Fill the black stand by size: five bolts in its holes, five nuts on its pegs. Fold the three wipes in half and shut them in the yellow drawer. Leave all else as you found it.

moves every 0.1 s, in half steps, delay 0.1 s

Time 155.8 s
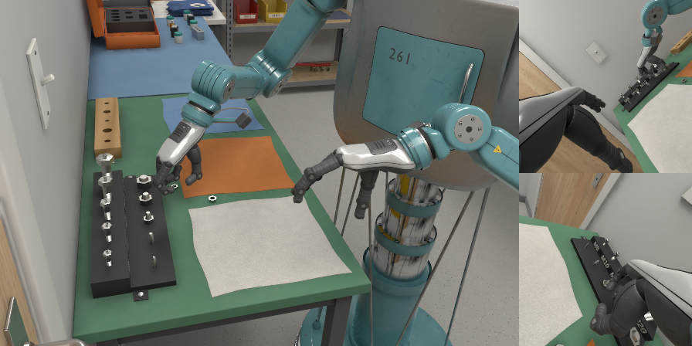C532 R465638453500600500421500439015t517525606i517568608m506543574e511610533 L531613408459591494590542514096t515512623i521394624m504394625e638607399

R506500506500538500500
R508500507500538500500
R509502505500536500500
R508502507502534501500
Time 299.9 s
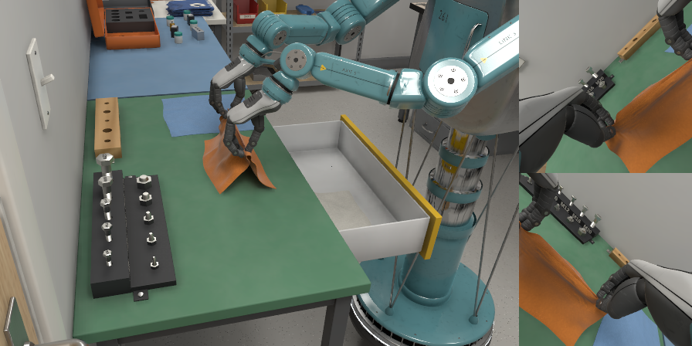C532 R485629527500600501403501475000t515542623i521555625m504553624e560588585 L496629481501600500597499525001t516460623i521446624m505444623e588585461

R503470504 L504468500
R502470501 L503468499
R502472501 L503470499
R501472503 L504474500
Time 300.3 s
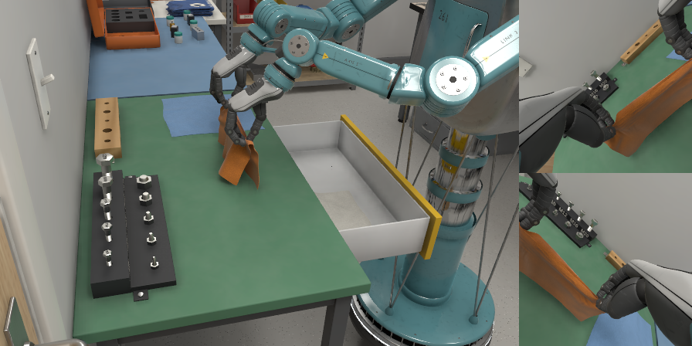C532 R486623527500600501403501475000t515542623i521555625m504553624e559587585 L497622481500600500597500525001t516460623i521446624m505444623e588583460

R501474503 L504476500
R501476503 L503476499
R502480501 L501478498
R502484501 L503482499
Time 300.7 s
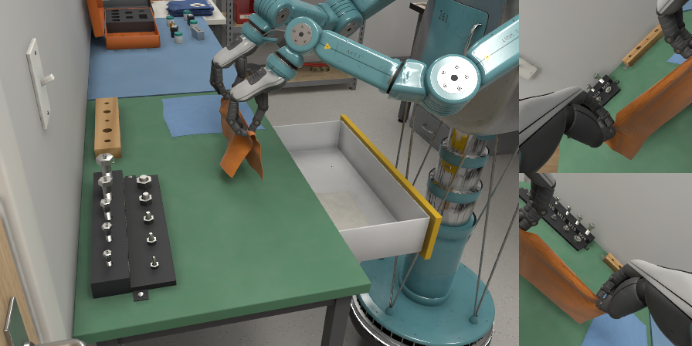C532 R486617528500600501403501475000t515542623i521555625m504553624e558586586 L498617481501600500597499525001t516460623i521446624m505444623e587582459

hold
R499498502
R499500502
hold
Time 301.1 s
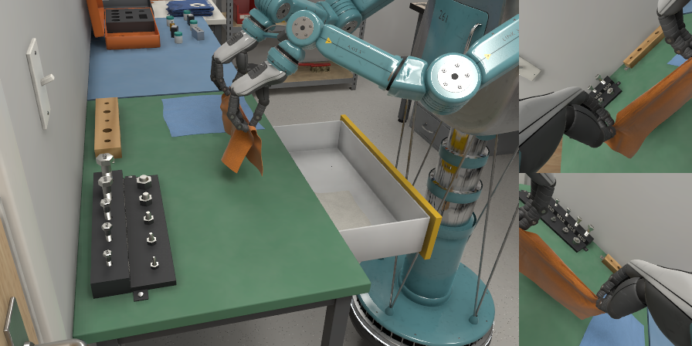C532 R486616528501600501403501475000t515542623i521555625m504553624e558585586 L498616481501600500597499525001t516460623i521446624m505444623e587582459

hold
hold
hold
hold
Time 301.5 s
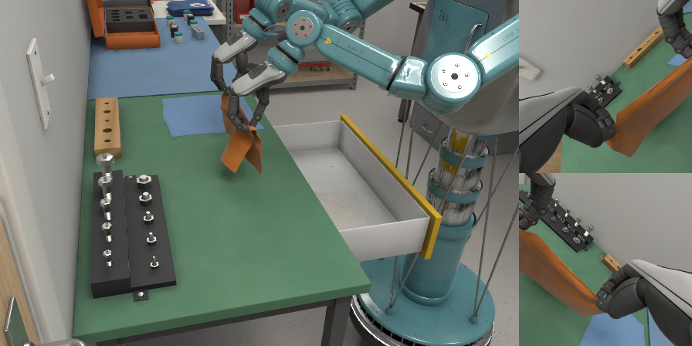C532 R486616528501600501403501475000t515542623i521555625m504553624e558585586 L498616481501600500597499525001t516460623i521446624m505444623e587582459

hold
B500497500
B500485500
B499470501
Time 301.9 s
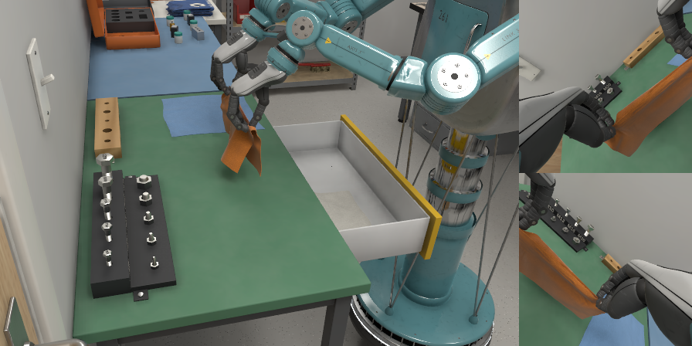C532 R486616528500600501403501475000t515542623i521555625m504553624e557585588 L498616482501600500597499525001t516460623i521446624m505444623e587582461

B499456501
L499498506 B499450501
B500452502
B500461502
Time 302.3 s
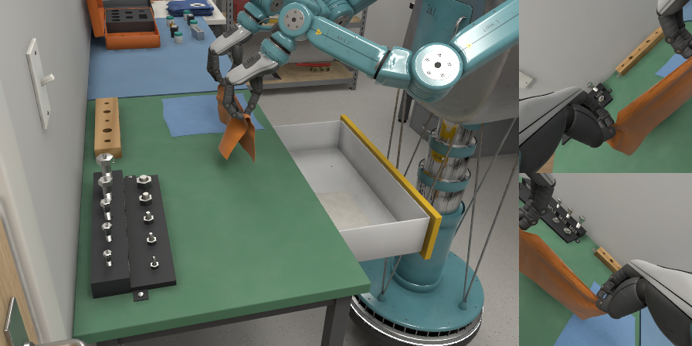C532 R481616549501600501403501475000t515542623i521555625m504553624e552585607 L493616503501600500597499525001t516460623i521446624m505444623e583582480

B499475501
hold
hold
hold
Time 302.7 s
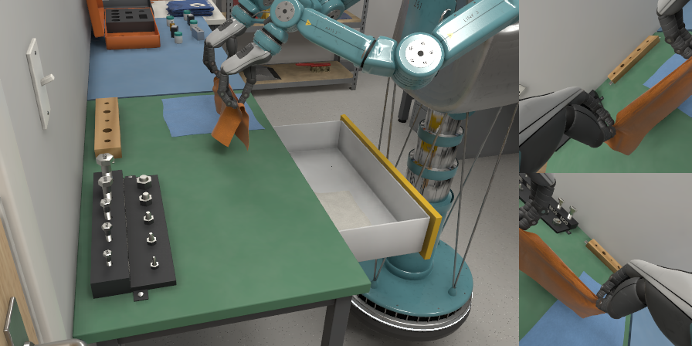C532 R480616556501600501403501475000t515542623i521555625m504553624e551585614 L492615510501600500597499525001t516460623i521446624m505444623e581582487

hold
hold
hold
hold
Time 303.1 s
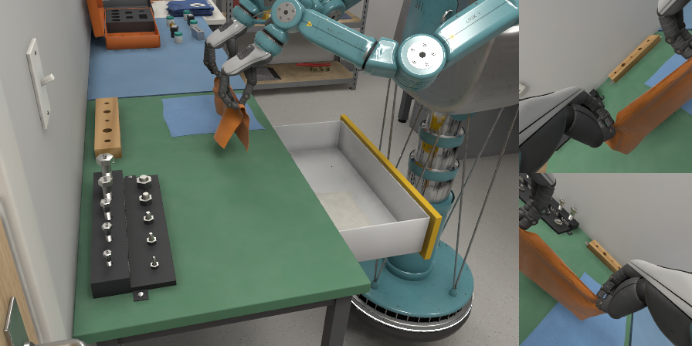C532 R480616555501600501403501475000t515542623i521555625m504553624e551585613 L492616509501600500597499525001t516460623i521446624m505444623e581582486

hold
hold
R500500500 L500500500
R503500499 L502500501
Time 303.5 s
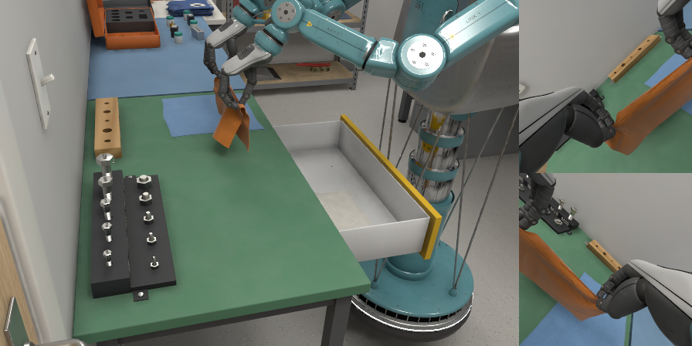C532 R480616555501600501403501475000t515542623i521555625m504553624e551585613 L492616509501600500597499525001t516460623i521446624m505444623e581582486

R511500501 L511500501
R521500507 L522500506
R530500508 L530500508
R535498508 L532500509
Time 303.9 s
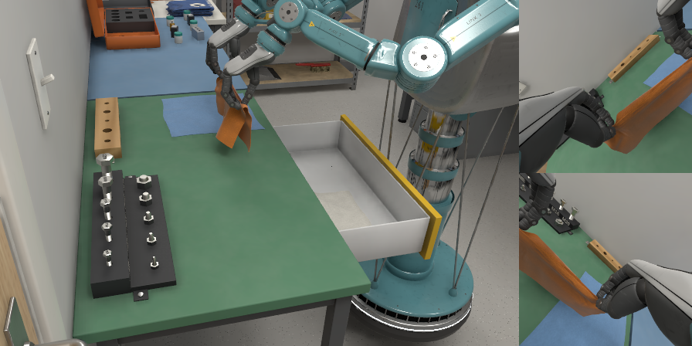C532 R484616556500600501403500475000t515542623i521555625m504553624e553588615 L496616510500600500597500525001t516460623i521446624m505444623e583584485

R536500509500500500500 L536500509
R538500510 L538500510
R541500509e509514528 L542500510
R543500508e504508534 L544500511500500500500
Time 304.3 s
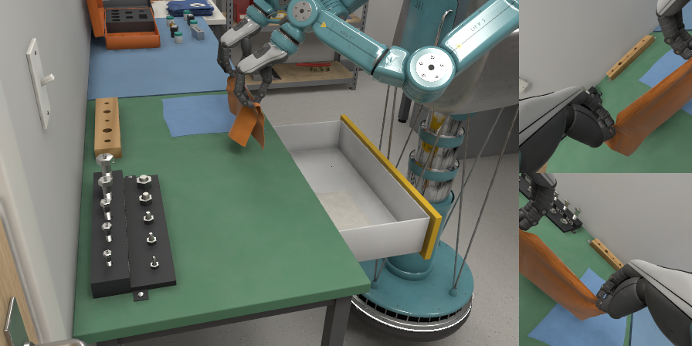C532 R491616557500600501403500475000t515542623i521555625m504553624e555592620 L502616511500600500597500525001t516460623i521446624m505444623e588588482

R544500511e506510533 L546500512
R549502511e513516526 L546502512
R551500511 L548500513
R550500512500500500500 L550500512
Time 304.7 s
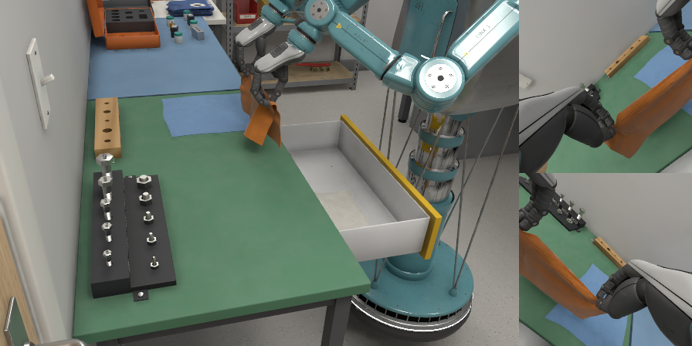C532 R502616560500600501403500475000t515542623i521555625m504553624e558595626 L513616514500600500597500525001t515460623i521446624m505444623e593592479

R552500513 L552500513
R554500514 L553500516
R555500512 L556502515
R555500512 L556502515
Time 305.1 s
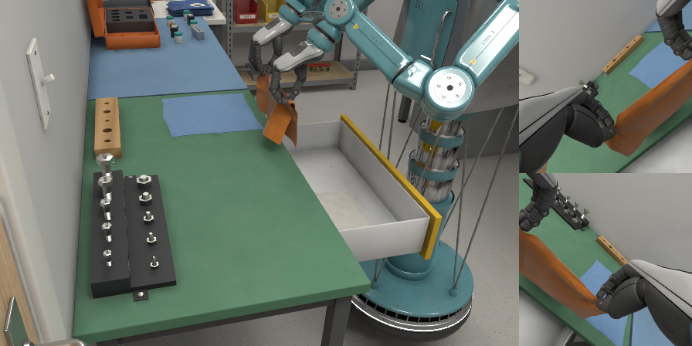C532 R512616562499600500403500475000t515542623i521555625m504553624e562599630 L523615517500600500597500525001t515460623i521446624m505444623e598596478

R557500513 L556500515e525510489
R557500513499502497500 L556500515e522510489
R558502514 L558502514
R560506515 L560506515
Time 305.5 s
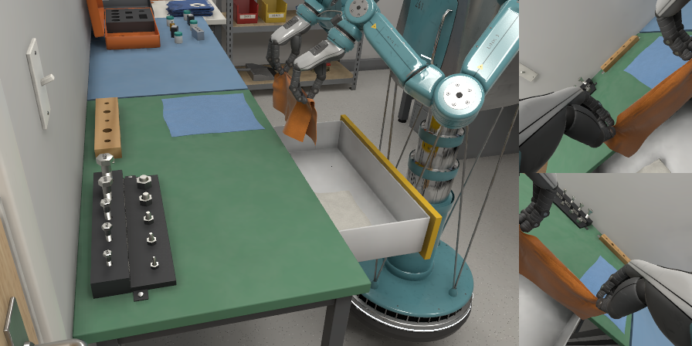C532 R525616565500600500403500476000t515542623i521555625m504553624e567603633 L537616520500600500597500525000t515460623i521446624m505444623e604599476

R560508515502500497500 L560508515500500496500
R560510515501500494500 L560510515502500492500
R558514514502500492500e520510513 L558514514502502492500
R557516513502500492500 L556516515502500492500
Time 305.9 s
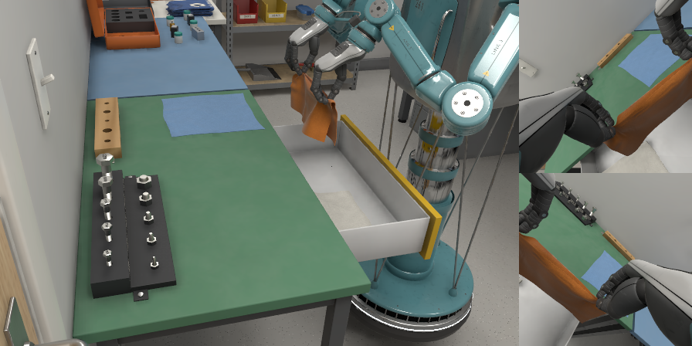C532 R536617568503600500403503476000t515542623i521555625m504553624e572606636 L548617523503600501597497525000t515460623i521446624m505444623e609603476

R553518511502498492500 L552516513502500492500
R548518513502500492500 L548518513500500491500
R542520512504500493500 L542520510500500491500
R536522509504500493500 L535522508501500494500
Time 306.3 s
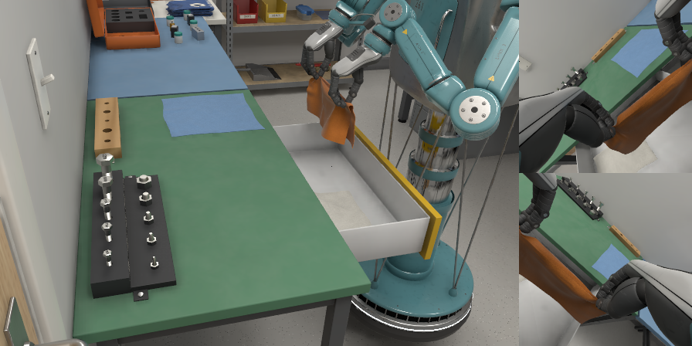C532 R547621571508600502403508476000t515542623i521555625m504553624e577608639 L559621526508600502596492525000t515460623i521446624m505444623e614605477

R530526508502500492500 L530526508501500494500
R527530506501500494500 L526530507501500494500
R524534507501500494500 L524534507501500494500
R522538506501500494500 L522538506501500494500e524504490
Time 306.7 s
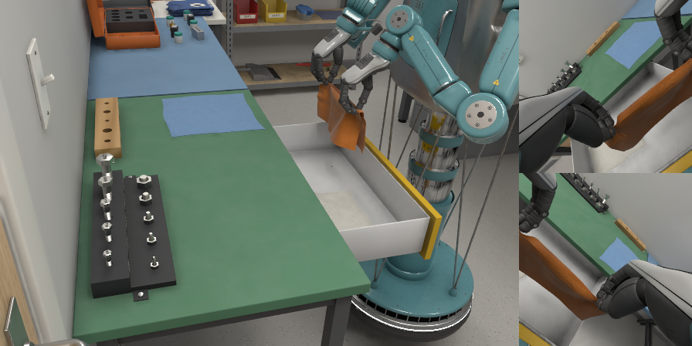C532 R554628573513599503404513476000t515542623i521555625m504553624e582610641 L566628527513599503596487525000t515460623i521446624m505444623e620607477

R518540505501500494500 L520540505503500495500
R516542504 L516542504503500495500
R514540503502500497500 L511542504501500494500
R512538502500500496500 L510538503
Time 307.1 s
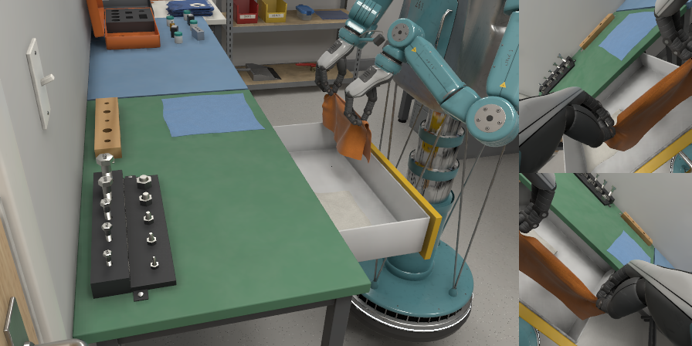C532 R558636573516599504404517476000t515542623i521555625m504553624e587611645 L569636528517598504595482525000t515460623i521446624m505444623e624608475

R508536502501500494500 L509536500502500497500
R505532503 L509532500502500497500
R503520502 L504520500
hold
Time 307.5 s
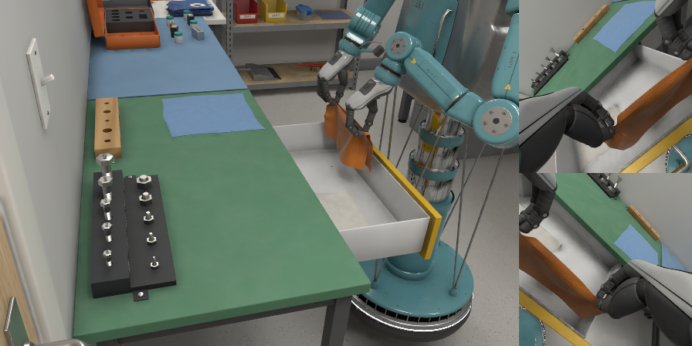C532 R559642574519598505405520476000t515542623i521555625m504553624e589611646 L571642529519598505595480524000t515460623i521446624m505444623e627609475

hold
hold
hold
hold
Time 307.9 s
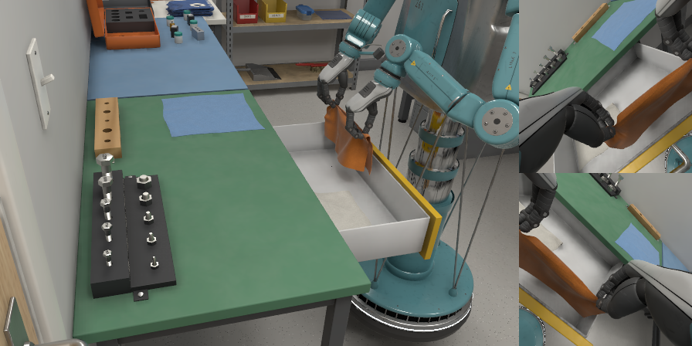C532 R559643574519598505405520476000t515542623i521555625m504553624e589611646 L571643529519598505595480524000t515460623i521446624m505444623e627609475

hold
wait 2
R500504500 L500504500
R501510498 L502510501
R503512499 L502512501
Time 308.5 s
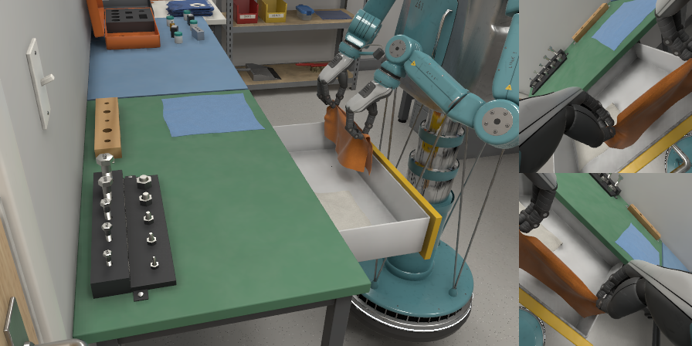C532 R559643574519598505405520476000t515542623i521555625m504553624e590611647 L571643529519598505595480524000t515460623i521446624m505444623e628609475

R502512501 L502512501
R502512501e497498505 L502512501
R502512501 L502512501
R500512500 L500512500
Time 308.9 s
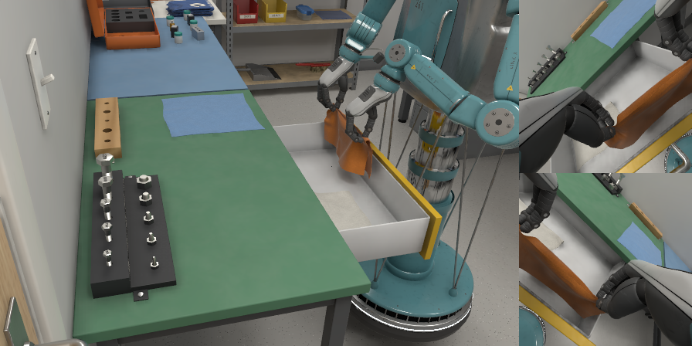C532 R560646574519598505405520476000t515542623i521555625m504553624e590611647 L571646529519598505595480524000t515460623i521446624m505444623e629609475

R500512500 L500512500m500501500
R500512500 L501512498
R499512502 L500512500
R501512503 L500512500
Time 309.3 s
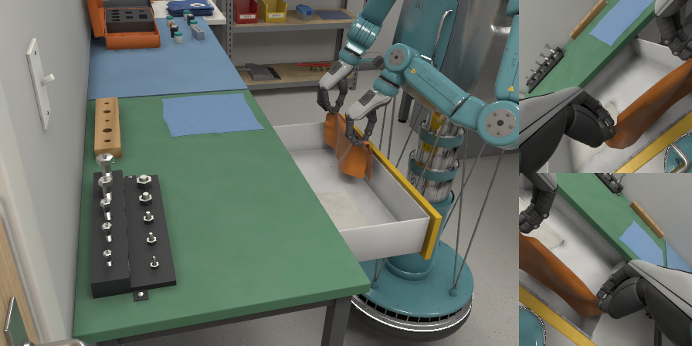C532 R560649574519598505405520476000t515542623i521555625m504553624e590611648 L571649529519598505595480524000t515460623i521446624m505444624e630609475

R502512501 L500512500
R501512498 L500512500m500501500
R500512500 L500512500
R500512500 L500510500
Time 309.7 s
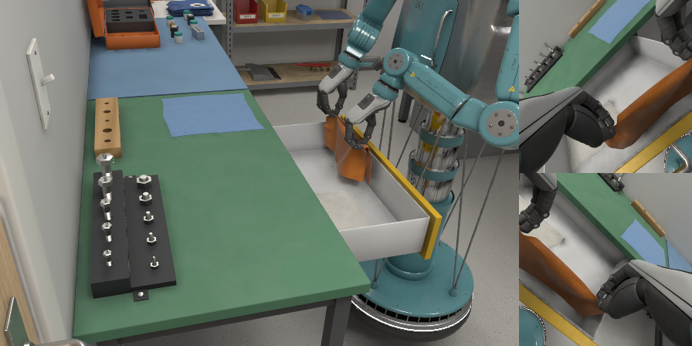C532 R560651574519598505405520476000t515542623i521555625m504553624e591611648 L571651529519598505595480524000t515460623i521446624m505444624e630610475

R500512500 L500510500
R500512500 L500512500
R500512500 L500512500
R500512500 L500512500
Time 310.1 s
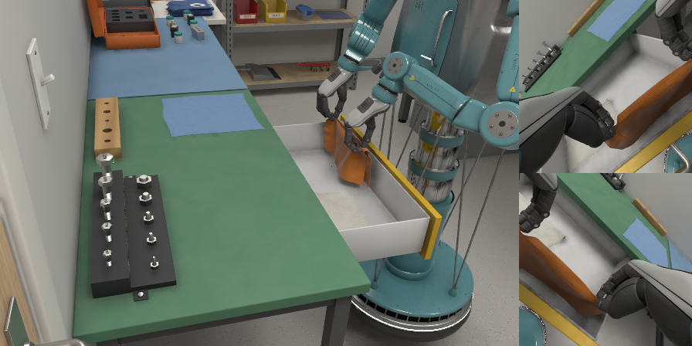C532 R560654574519598505405520476000t515542623i521555625m504553624e592612649 L571654529519598505595480524000t515460623i521446624m505444624e631610475

R498510499 L498512499
R496510500 L497512498
R494510499 L494510499
R492510498 L492508498
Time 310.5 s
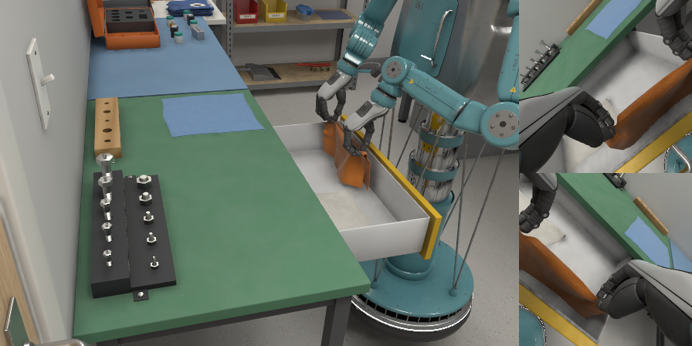C532 R559656574519598505405520476000t515542623i521555625m504553624e592612648 L570656529519598505595480524000t515460623i521446624m505444624e631610476

R492508498 L492508498
R492508498 L492508498e493496496
R492508498 L492508498
R492508498 L492508498
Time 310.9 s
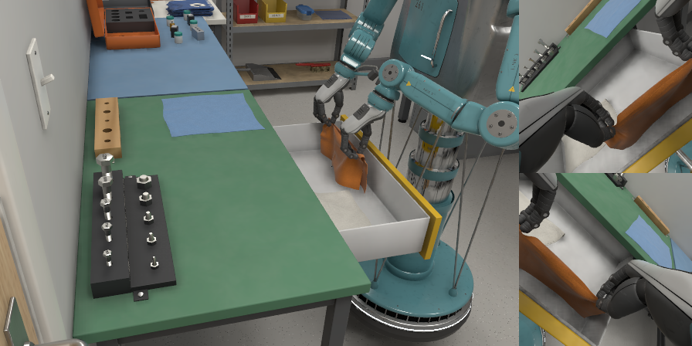C532 R557658573519598505405520476000t515542623i521555625m504553624e592612648 L569658528519598505595480525000t515460623i521446624m505444624e630609475

R490508497 L492508498
R489508499 L492508498
R491508500 L492508498
R492508498 L492508498
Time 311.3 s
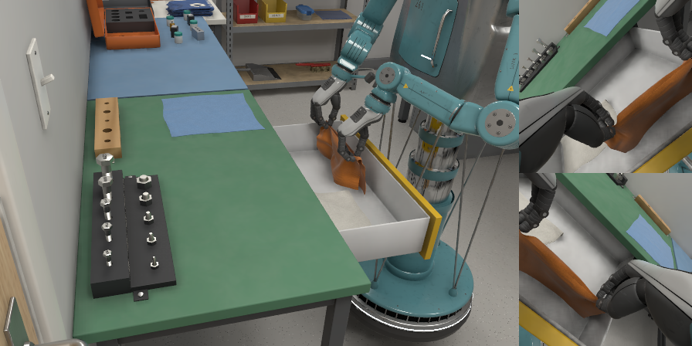C532 R556659573519598505405520476000t515542623i521555625m504553624e591612647 L567659528519598505595480524000t515460623i521446624m505444624e630610476

R492508498 L490508497
R492508498 L489508499499500502500
R492506498 L489506499
R490506497499500502500 L492506498
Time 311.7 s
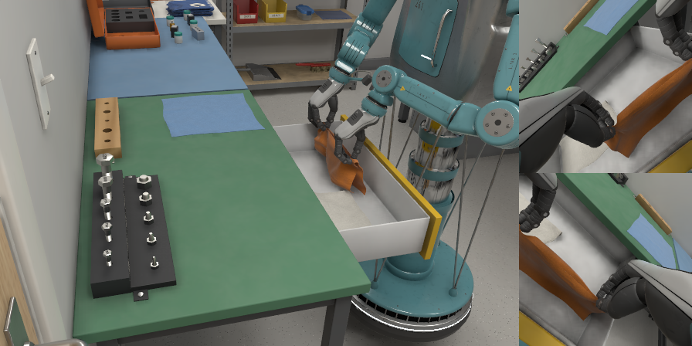C532 R554661573519598505405520476000t515542623i521555625m504553624e590612647 L565661527519598504595481525000t515460623i521446624m505444624e629610476

R490508497 L492506498501500503500
R490508497499500502500 L490508497
R492506498499500502500 L490508497499500502500
R491506500501500503500 L490506497499500502500
